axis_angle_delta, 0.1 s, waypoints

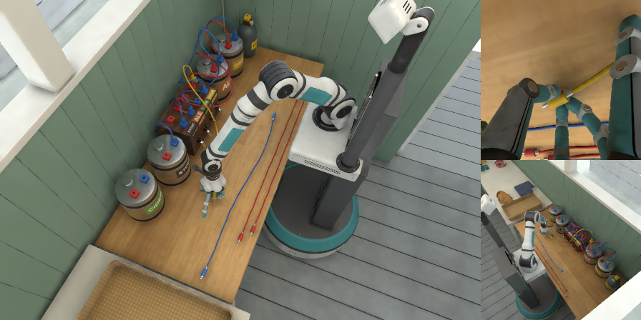R 418 408 30, -3 10 -99, -93 -36 0, 13, tips 0 -14 145, 101 -33 139, 7 13 144, -7 13 146, -111 -36 130. Base. Camera 66 958 1395, 20 -47 -86, -92 -38 0

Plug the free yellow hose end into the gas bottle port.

position: -0.2 0.3 8.4; rotation: -0.38 -0.68 -0.63 6.1; gripper: 1.7; thumb: 0.0 3.2 -2.7; index: -0.2 0.1 0.2; middle: -1.5 -2.5 -2.1; ring: 1.8 -2.7 -2.5; little: 0.0 0.0 0.0
